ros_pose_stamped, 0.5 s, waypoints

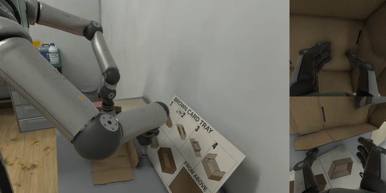R 519 -145 64, 9 50 -86, 15 85 50, 105, tips 0 -62 145, 23 60 147, 0 61 147, -23 61 147. L 417 29 20, 0 0 -100, 19 98 0, 37, tips 0 29 144, 23 -26 146, 0 -26 146, -23 -25 146. Base. Camera 202 -793 670, 39 80 -45, 91 -41 8
right_pose: {position: {x: 0.5188, y: -0.1451, z: 0.0639}, orientation: {x: 0.085, y: 0.962, z: 0.260, w: 0.025}}
right_gripper: {position: 0.1049}
right_thumb: {thumb_x: 0.0000, thumb_y: -0.0618, thumb_z: 0.1454}
right_index: {index_x: 0.0230, index_y: 0.0601, index_z: 0.1470}
right_middle: {middle_x: 0.0000, middle_y: 0.0609, middle_z: 0.1468}
right_ring: {ring_x: -0.0230, ring_y: 0.0609, ring_z: 0.1466}
left_pose: {position: {x: 0.4171, y: 0.0292, z: 0.0198}, orientation: {x: 0.097, y: 0.995, z: -0.002, w: 0.002}}
left_gripper: {position: 0.0366}
left_thumb: {thumb_x: 0.0000, thumb_y: 0.0287, thumb_z: 0.1441}
left_index: {index_x: 0.0230, index_y: -0.0263, index_z: 0.1458}
left_middle: {middle_x: 0.0000, middle_y: -0.0255, middle_z: 0.1459}
left_ring: {ring_x: -0.0230, ring_y: -0.0250, ring_z: 0.1459}
base: {forward: 0.0000, left: 0.0000, turn_left: 0.000}

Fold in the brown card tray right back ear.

right_pose: {position: {x: 0.4953, y: -0.1445, z: 0.0628}, orientation: {x: 0.089, y: 0.961, z: 0.260, w: 0.026}}
right_gripper: {position: 0.1047}
right_thumb: {thumb_x: 0.0000, thumb_y: -0.0617, thumb_z: 0.1454}
right_index: {index_x: 0.0230, index_y: 0.0596, index_z: 0.1469}
right_middle: {middle_x: 0.0000, middle_y: 0.0609, middle_z: 0.1467}
right_ring: {ring_x: -0.0230, ring_y: 0.0608, ring_z: 0.1459}
left_pose: {position: {x: 0.4163, y: 0.0306, z: 0.0082}, orientation: {x: 0.097, y: 0.995, z: -0.003, w: 0.002}}
left_gripper: {position: 0.0395}
left_thumb: {thumb_x: 0.0000, thumb_y: 0.0298, thumb_z: 0.1451}
left_index: {index_x: 0.0230, index_y: -0.0264, index_z: 0.1467}
left_middle: {middle_x: 0.0000, middle_y: -0.0266, middle_z: 0.1463}
left_ring: {ring_x: -0.0230, ring_y: -0.0279, ring_z: 0.1469}
